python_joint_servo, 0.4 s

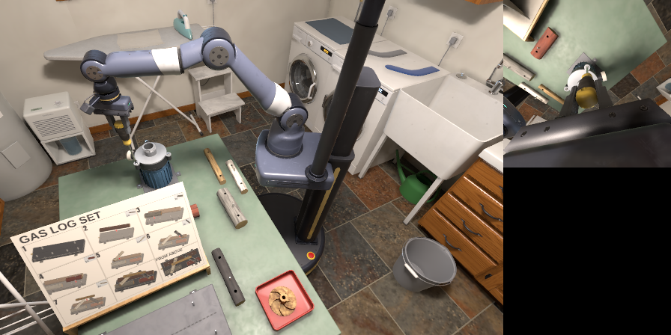R joints -15 51 39 0 90 106, 641 158 1124, 0 0 -100, 100 -2 0, 31. Torso joints 572. Base. Camera 197 848 1724, 0 -68 -74, -100 -4 5
arm.servo_j([-0.263, 0.890, 0.683, 0.003, 1.567, 1.851])
arm.gripper.move(0.031)
torso.move(0.572)
base.move(0.000, 0.000, 0.000)

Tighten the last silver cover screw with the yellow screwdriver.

arm.servo_j([-0.253, 0.878, 0.657, 0.001, 1.601, 1.661])
arm.gripper.move(0.022)
